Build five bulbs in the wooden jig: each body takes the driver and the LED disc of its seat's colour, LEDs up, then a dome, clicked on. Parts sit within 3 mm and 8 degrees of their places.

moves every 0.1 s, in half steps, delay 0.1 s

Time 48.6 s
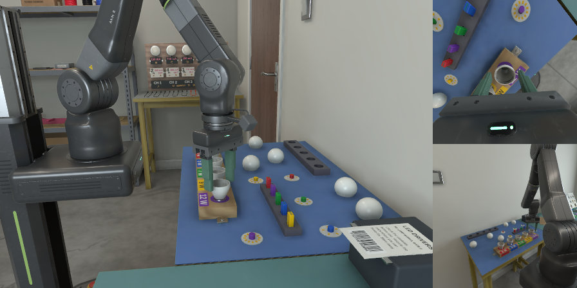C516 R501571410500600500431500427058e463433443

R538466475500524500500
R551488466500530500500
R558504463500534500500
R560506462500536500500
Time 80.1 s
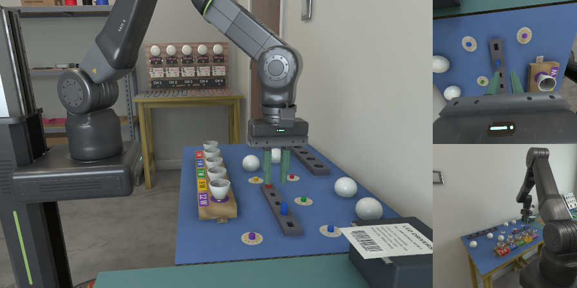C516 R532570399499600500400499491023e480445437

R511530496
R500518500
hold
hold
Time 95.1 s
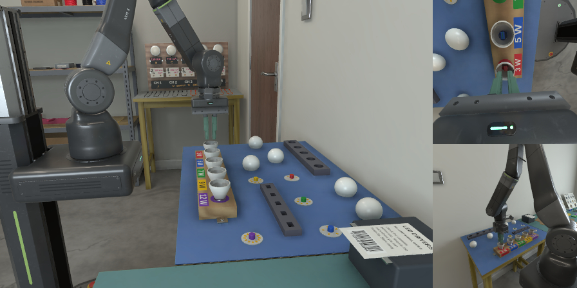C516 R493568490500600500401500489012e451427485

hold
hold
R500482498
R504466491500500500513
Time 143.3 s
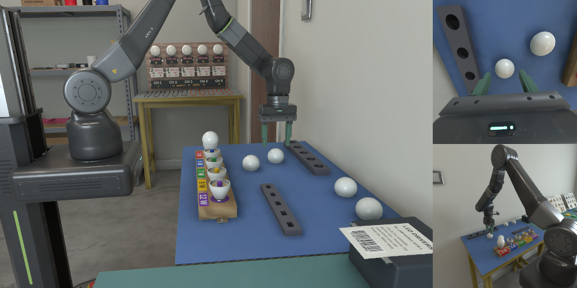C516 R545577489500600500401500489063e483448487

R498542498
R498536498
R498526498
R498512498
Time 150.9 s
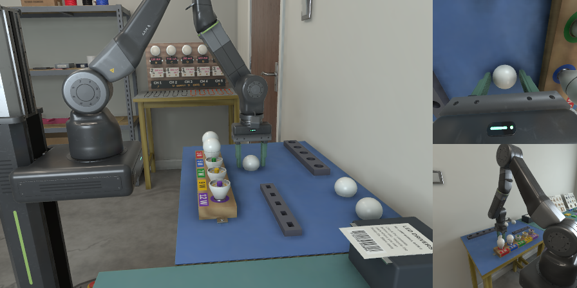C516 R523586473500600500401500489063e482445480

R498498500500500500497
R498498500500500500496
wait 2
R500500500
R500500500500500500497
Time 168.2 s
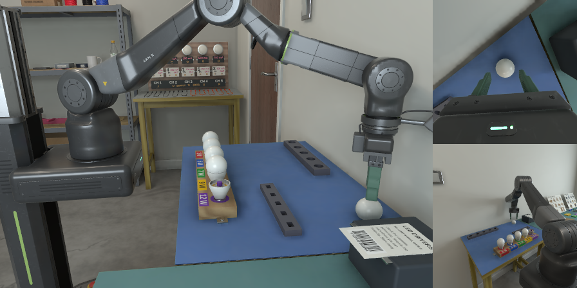C516 R579574400500600500459501409062e504476437

hold
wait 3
R496496503
hold
hold
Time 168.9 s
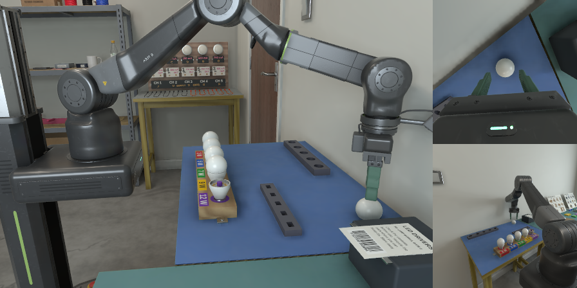C516 R579574400500600500459501409062e504475438

hold
R498514500
R498530500
R498542500
R498542502
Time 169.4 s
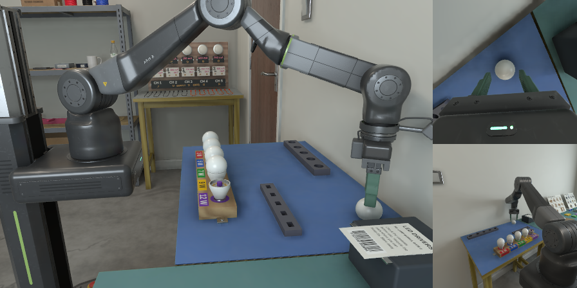C516 R579579400500600500459500409062e505477437

R498536502
R498524500
R498510500
hold
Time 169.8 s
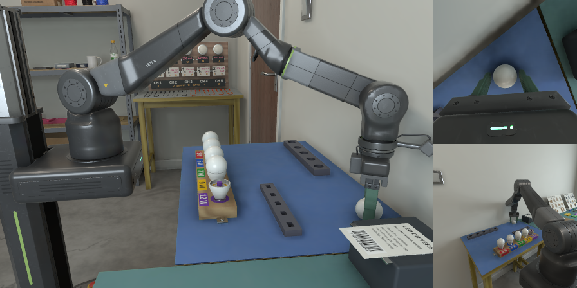C516 R579586400500600500459501409062e507482437

R498498502
R498498502498500500497
hold
hold
hold
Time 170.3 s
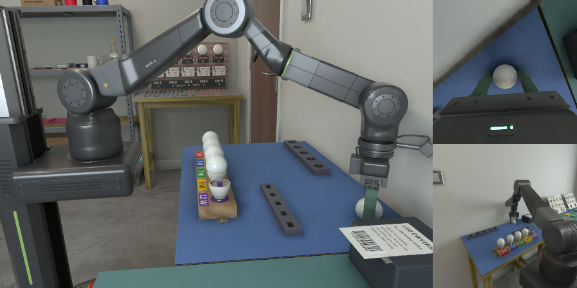C516 R579586400500600500459500409060e507482437

R498498500500500500497
hold
R498498500500500500497
hold
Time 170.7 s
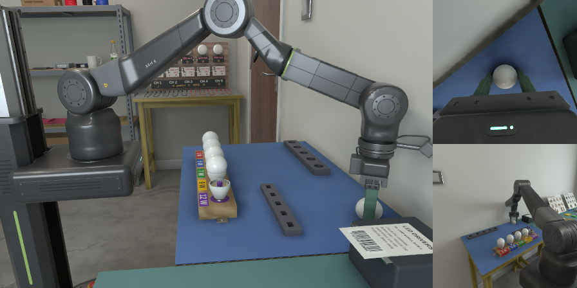C516 R579586400500600500459500409053e507482437

R496498503500500500497
hold
R498498502
hold
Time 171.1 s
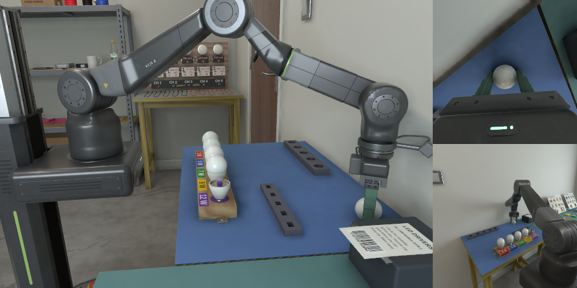C516 R579586400500600500459500409051e507482437

R498488500
R496472501
R484454503
R465444507
R441446509
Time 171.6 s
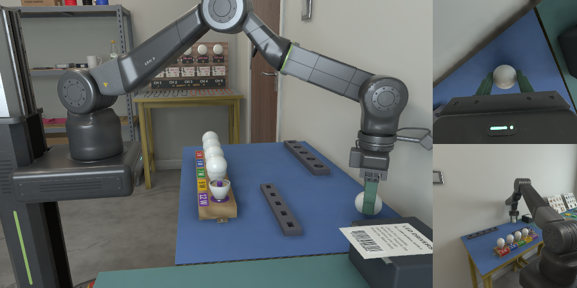C516 R578581400500600500459500409051e505478437

R417460512
R403472514
R399478515
R399478515
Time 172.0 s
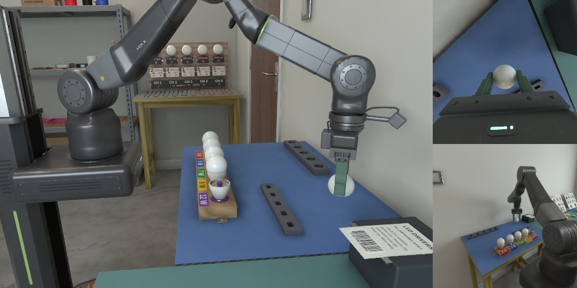C516 R561572402500600500459500409051e495460439

R399478515500500500500
R399478515
R399478515
R399478515
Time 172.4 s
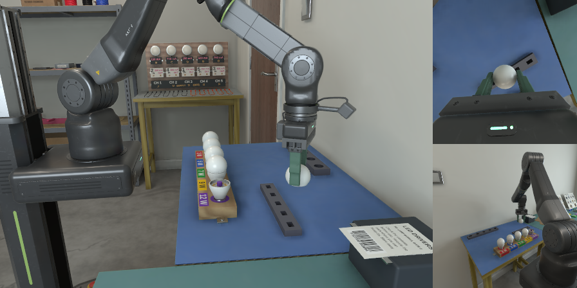C516 R536567405501600500459500409051e478443442

R399478515
R399478513
R401478513
R411484513
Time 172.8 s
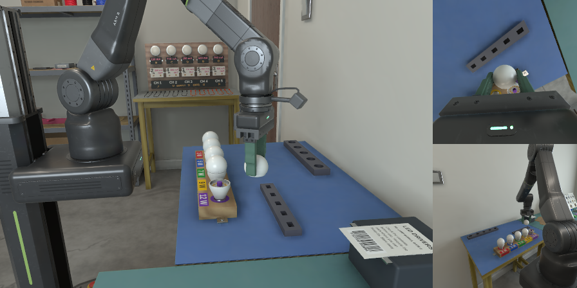C516 R514563408501600500458500409051e464432444

R427494512
R449508508
R472524505
R490524502
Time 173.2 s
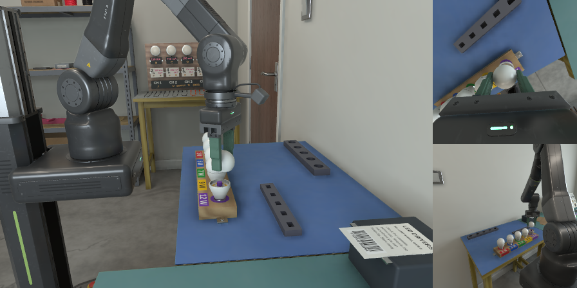C516 R501563410501600500458500409051e459430445

hold
hold
hold
R498508502
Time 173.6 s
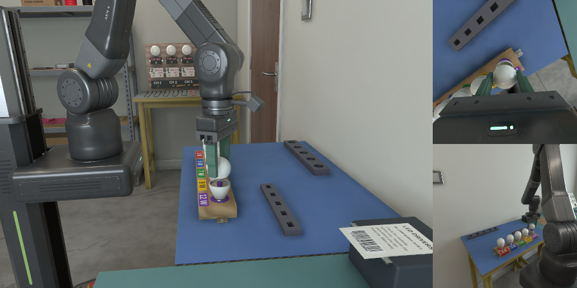C516 R500566410500600500458500409051e460430444

R498518502
R500520500
R498518500
R498516500
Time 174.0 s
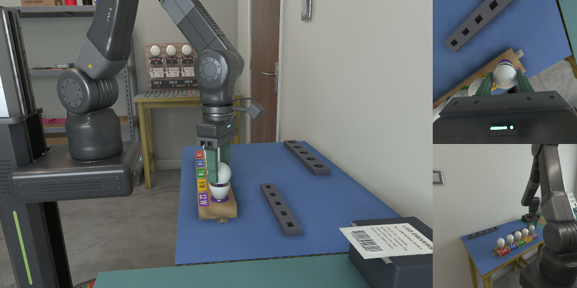C516 R500570410500600500458500409051e463432443

R498512502500500500511
R498506502
hold
hold
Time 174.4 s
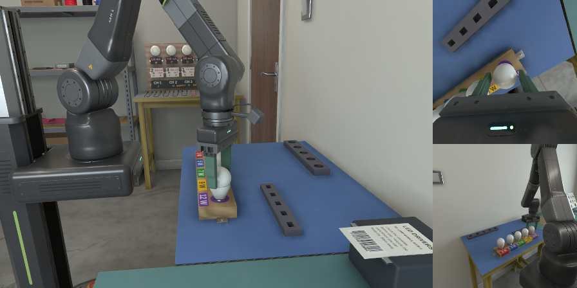C516 R500572410500600500458500409062e465433442

R498496500
R498486500
R498474502
R498462502
R498454500
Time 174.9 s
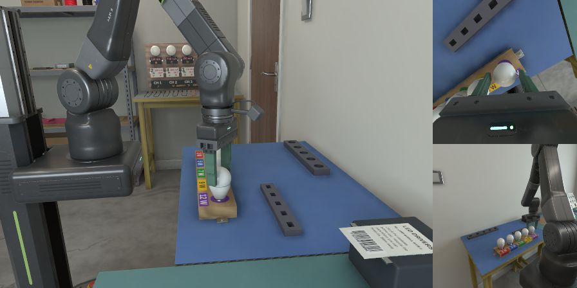C516 R500568410500600500458500409062e461431444

R498458500
R498470502
R498486502
hold
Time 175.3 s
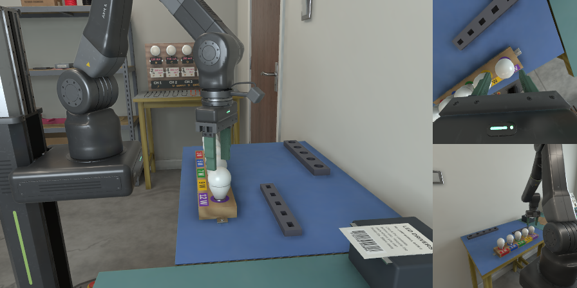C516 R500560410500600500458500409062e456428446

R500498500
hold
R498500500500500500460
R498500502500500500460
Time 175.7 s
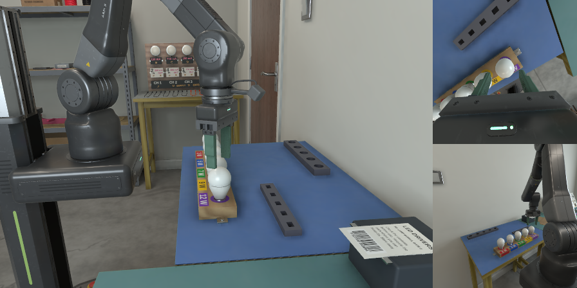C516 R500560410500600500459500409062e456428446

R498498502500500500460
hold
R498500500500500500460
hold
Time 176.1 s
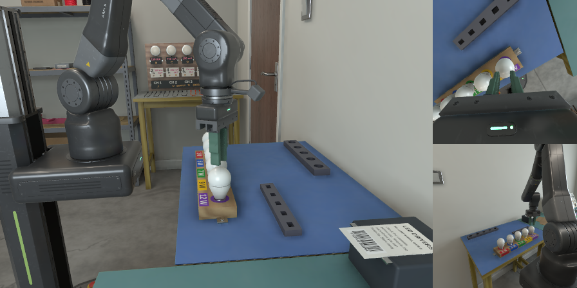C516 R500560410500600500459500409022e456428446

hold
hold
hold
hold
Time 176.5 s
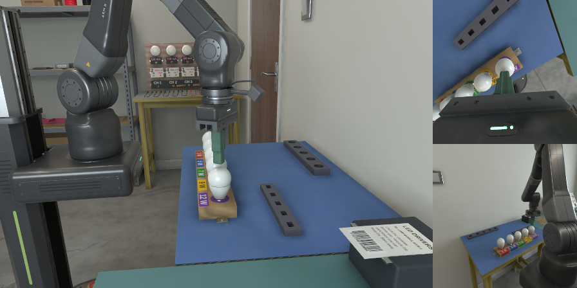C516 R500560410500600500458500409000e456428446

hold
R498508500
R498520500
R500524500
R500520502
R498522502
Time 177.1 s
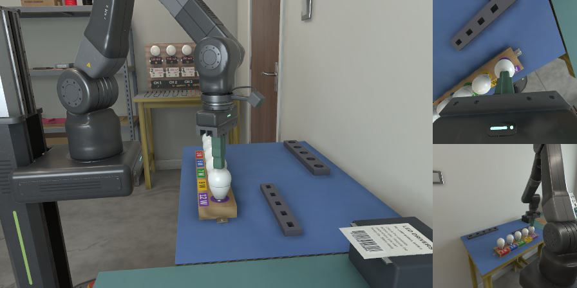C516 R500563410500600500459500409000e459429445

R496530503
hold
hold
R498530502
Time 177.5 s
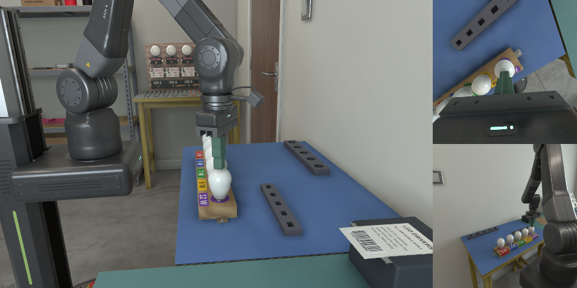C516 R500563410501600499459500409000e459430445

hold
R498528502
R496514503
R497496505
R498480513
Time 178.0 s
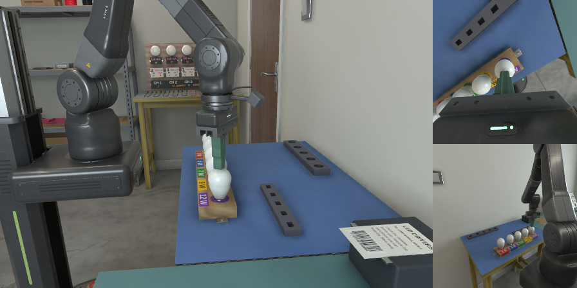C516 R500563410500600500459500409000e459430445

R497470525
R493476548
R492490569
R492500575
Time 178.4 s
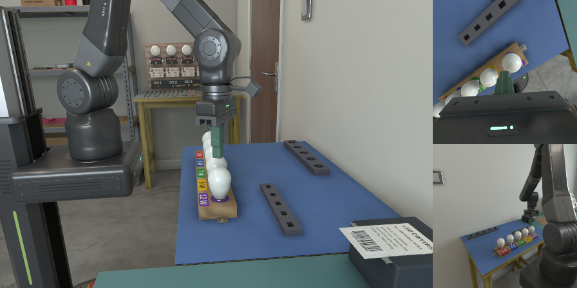C516 R499559420500600500458500409000e453426451

R492504567
R494514542
R497524519
R499526506
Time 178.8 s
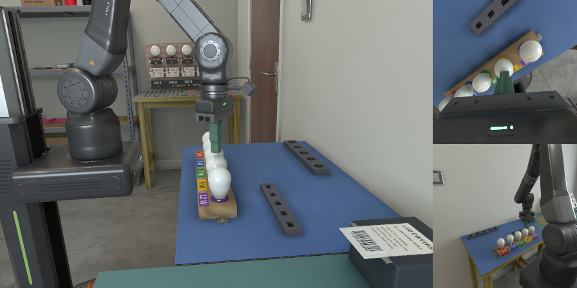C516 R498561430500600500458500409000e453425455

R498524502
R498522502
R498528500
R498530500
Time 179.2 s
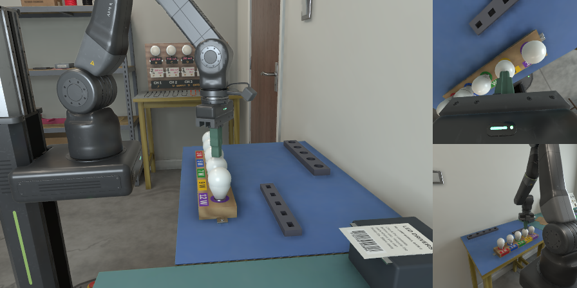C516 R499563430501600500459500409000e456427455

hold
hold
R496512501
R496496503
R496480511500500500500
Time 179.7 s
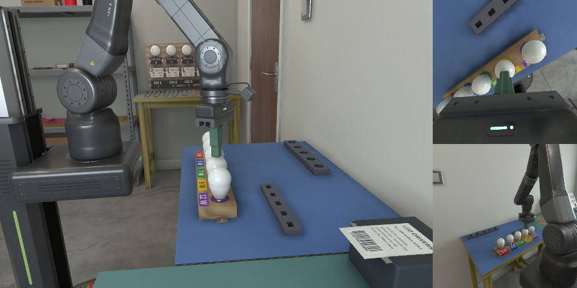C516 R498563430500600500459500409000e455427455

R495470525
R493478548
R492492569
R491500573
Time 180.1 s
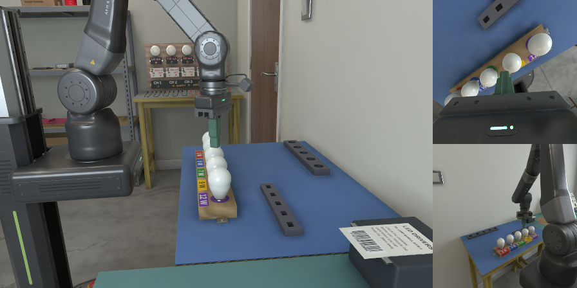C516 R497559440500600500459500409000e449424461

R490504565
R494514542
R498524521
R499526506
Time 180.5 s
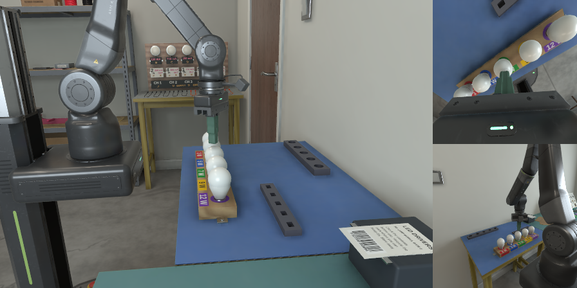C516 R496562450500600499459500409000e450424465

R498524500
R498524500
R498530500
hold
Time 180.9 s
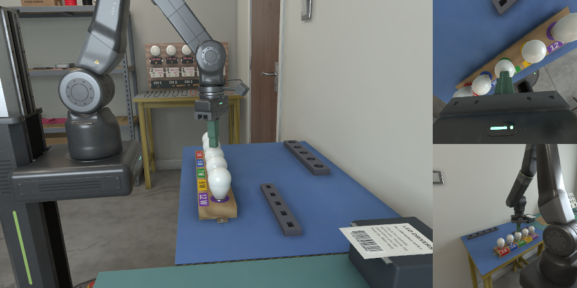C516 R496563450501600500459500409000e452425465

hold
hold
R498514500
R498496500
R498480511
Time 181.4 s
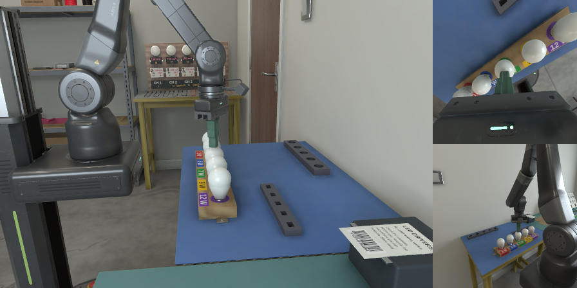C516 R496563450500600500459500409000e451425465

R497470525
R493478548
R491492569
R491500573
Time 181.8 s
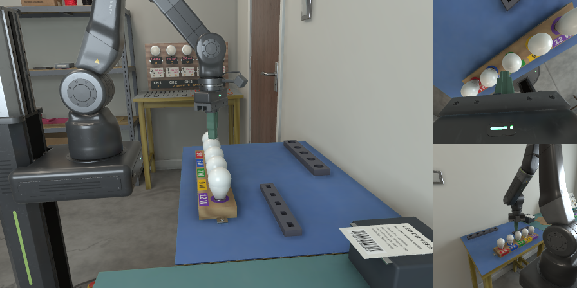C516 R495559458500600500459500409000e446423467

R492504565
R494514542
R496526521
R499528506
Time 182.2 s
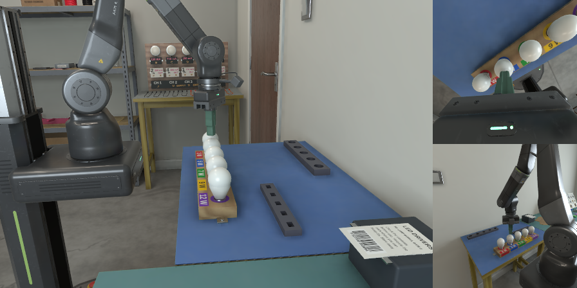C516 R494562470500600499459499409000e447424474

R500524500
R498524498
R498530498
hold
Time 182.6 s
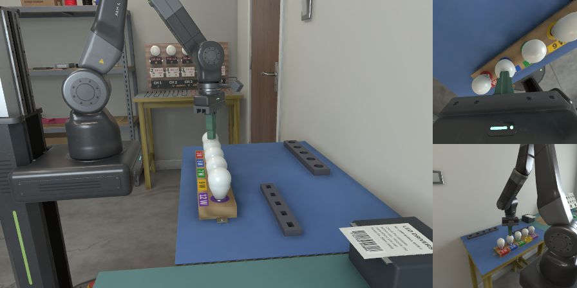C516 R494563470501600500459500409000e449424475

R498532498
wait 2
R498514498
R498496500
R498482511
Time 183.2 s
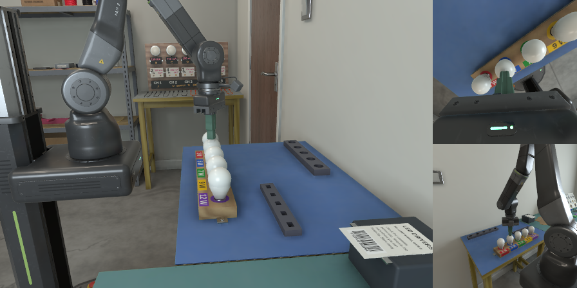C516 R494563470501600500459500409000e448424474

R496470523
R495478548
R494492568
R493500572
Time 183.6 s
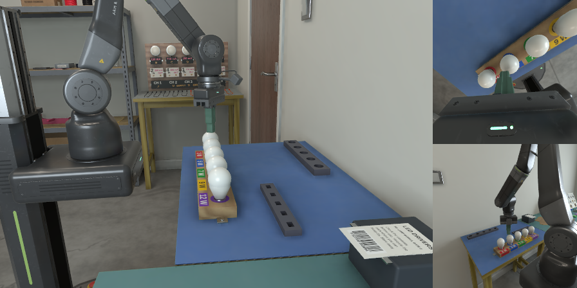C516 R493559478500600500459500409000e443423477

R494504564
R496516542
R497526519
R499526504
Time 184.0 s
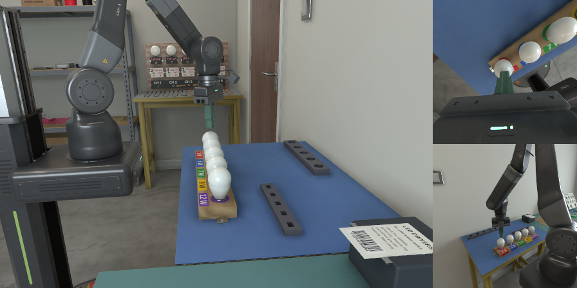C516 R492561490500600499459499409000e445424483

R500522500
R498524498
R498530498
R498532498
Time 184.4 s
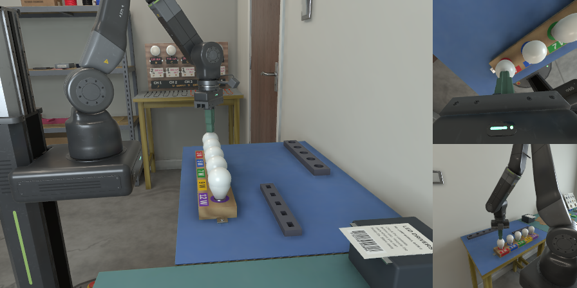C516 R493563490501600500459500409000e447425484

hold
hold
R497516496
R497496496500500502540
R500466498500500502540
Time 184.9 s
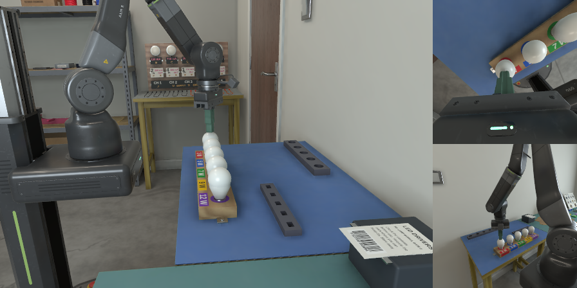C516 R492563490500600500459500409000e446425483

R498434498500500500540
R483416497500500498540
R467414496500500500540
R448430493500500500540
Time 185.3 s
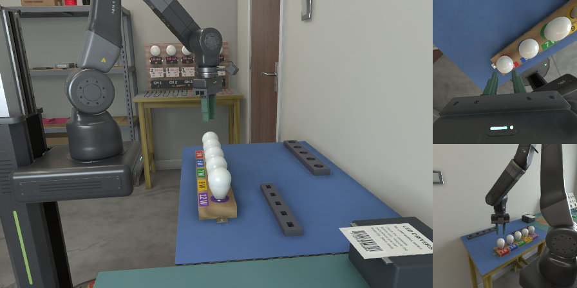C516 R490549490501600500459500409050e429419474

R438450493500500500540
R448470493500500500531
R464482494
R483492497500500502500
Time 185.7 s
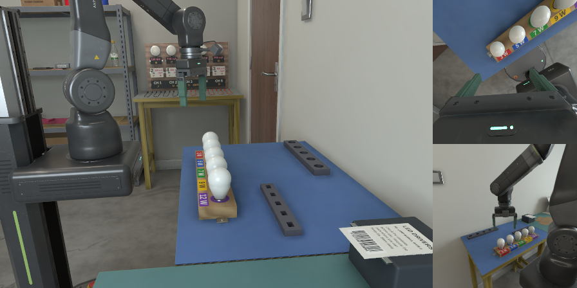C516 R479539489501600500459500409110e414417465

hold
hold
hold
hold
